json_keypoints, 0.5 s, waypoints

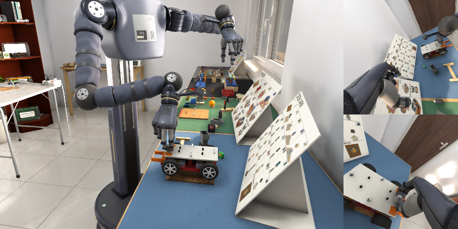R 477 -189 855, 1 1 -100, 53 -85 0, 16, tips 15 32 123, 24 63 125, 5 63 125, -10 43 56, -22 42 51. L 430 201 1103, 1 0 -100, -87 50 0, 46, tips 15 -5 124, 15 -88 125, 6 -44 74, -10 -40 66, -22 -39 60. Base. Camera 996 -686 1216, -68 66 -33, 70 72 0
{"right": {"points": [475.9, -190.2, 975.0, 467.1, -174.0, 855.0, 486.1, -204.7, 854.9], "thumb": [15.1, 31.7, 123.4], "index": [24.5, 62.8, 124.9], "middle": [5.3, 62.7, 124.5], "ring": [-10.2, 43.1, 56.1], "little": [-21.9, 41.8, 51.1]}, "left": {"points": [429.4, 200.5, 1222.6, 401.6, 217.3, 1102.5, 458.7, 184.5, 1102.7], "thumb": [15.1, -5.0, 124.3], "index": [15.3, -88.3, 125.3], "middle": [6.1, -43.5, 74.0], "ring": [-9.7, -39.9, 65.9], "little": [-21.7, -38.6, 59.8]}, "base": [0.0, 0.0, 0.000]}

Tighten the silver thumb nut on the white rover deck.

{"right": {"points": [477.2, -189.1, 975.1, 471.6, -180.2, 855.2, 482.3, -197.7, 855.1], "thumb": [18.7, 48.6, 117.5], "index": [22.3, 53.7, 122.0], "middle": [5.4, 55.6, 121.7], "ring": [-10.6, 42.5, 55.8], "little": [-21.2, 40.9, 51.7]}, "left": {"points": [429.5, 199.3, 1222.3, 401.7, 216.1, 1102.2, 458.8, 183.3, 1102.4], "thumb": [14.9, -4.4, 124.3], "middle": [6.1, -43.5, 73.4], "ring": [-9.8, -39.8, 65.9], "little": [-21.3, -39.6, 58.7]}}
